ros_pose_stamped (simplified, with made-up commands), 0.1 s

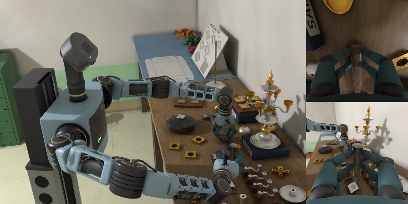R 615 -41 185, 26 96 -4, 97 -26 3, 14, tips 19 -14 131, 19 17 130, -19 16 130, -19 -15 130. L 603 344 18, -1 7 -100, -97 -26 -1, 20, tips 18 17 130, 19 -19 130, -19 -18 131, -19 17 131. Base. Camera 528 -1170 967, -15 88 -45, 99 13 -6
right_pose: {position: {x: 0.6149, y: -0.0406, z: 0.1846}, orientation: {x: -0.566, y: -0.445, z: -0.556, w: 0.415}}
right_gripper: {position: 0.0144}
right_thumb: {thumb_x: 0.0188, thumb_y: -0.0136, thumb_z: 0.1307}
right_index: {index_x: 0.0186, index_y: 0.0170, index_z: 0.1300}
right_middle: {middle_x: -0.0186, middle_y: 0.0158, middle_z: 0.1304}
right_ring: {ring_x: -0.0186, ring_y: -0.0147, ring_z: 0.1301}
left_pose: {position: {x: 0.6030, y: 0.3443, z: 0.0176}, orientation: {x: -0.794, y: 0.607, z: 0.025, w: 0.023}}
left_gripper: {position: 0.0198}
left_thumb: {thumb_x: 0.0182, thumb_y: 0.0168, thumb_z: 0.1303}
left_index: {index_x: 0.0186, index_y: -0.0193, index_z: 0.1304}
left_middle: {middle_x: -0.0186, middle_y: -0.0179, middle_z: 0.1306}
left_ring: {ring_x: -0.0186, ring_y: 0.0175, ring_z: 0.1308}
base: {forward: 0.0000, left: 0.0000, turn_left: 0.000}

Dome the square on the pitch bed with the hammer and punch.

right_pose: {position: {x: 0.6146, y: -0.0407, z: 0.1853}, orientation: {x: -0.566, y: -0.445, z: -0.557, w: 0.415}}
right_gripper: {position: 0.0000}
right_thumb: {thumb_x: 0.0191, thumb_y: 0.0143, thumb_z: 0.1156}
right_index: {index_x: 0.0176, index_y: -0.0250, index_z: 0.1000}
right_middle: {middle_x: -0.0196, middle_y: -0.0272, middle_z: 0.0964}
right_ring: {ring_x: -0.0176, ring_y: 0.0274, ring_z: 0.0962}
left_pose: {position: {x: 0.6026, y: 0.3442, z: 0.0175}, orientation: {x: -0.794, y: 0.607, z: 0.028, w: 0.023}}
left_gripper: {position: 0.0239}
left_thumb: {thumb_x: 0.0182, thumb_y: 0.0198, thumb_z: 0.1303}
left_index: {index_x: 0.0186, index_y: -0.0225, index_z: 0.1304}
left_middle: {middle_x: -0.0186, middle_y: -0.0211, middle_z: 0.1306}
left_ring: {ring_x: -0.0186, ring_y: 0.0205, ring_z: 0.1308}
base: {forward: -0.0001, left: 0.0000, turn_left: 0.000}
